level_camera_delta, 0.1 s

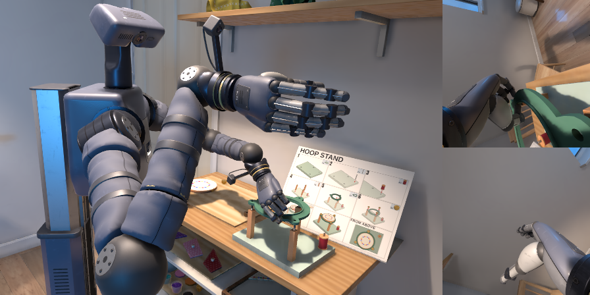R 152 45 481, 100 0 -3, -3 7 -100, 96, tips 15 -12 123, 21 106 124, 4 106 125, -13 107 122, -28 104 102. L 201 456 895, 66 75 -11, 22 -5 98, 9, tips 18 -30 107, 18 -62 108, 7 -44 63, -10 -43 56, -22 -42 51. Base. Camera 600, 1 26 96, 100 -4 0

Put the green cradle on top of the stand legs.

R500500500 L500505500500500500491t499494497i501509496m500500500r500500500l500500500 B500500500
